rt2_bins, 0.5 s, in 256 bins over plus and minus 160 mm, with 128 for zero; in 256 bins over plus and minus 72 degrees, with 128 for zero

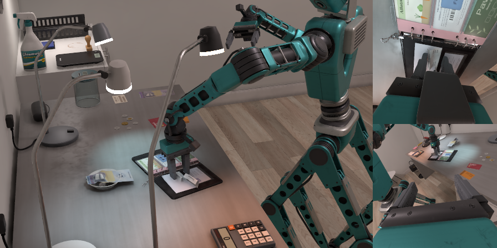R 432 -93 254, -18 92 -34, 98 14 -15, 94. L 342 535 23, -3 -5 -100, -49 -87 6, 38. Camera -439 1765 905, 47 -77 -44, -86 -51 -3

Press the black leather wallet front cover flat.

0 128 128 128 128 128 128 0 121 118 131 128 128 128 153
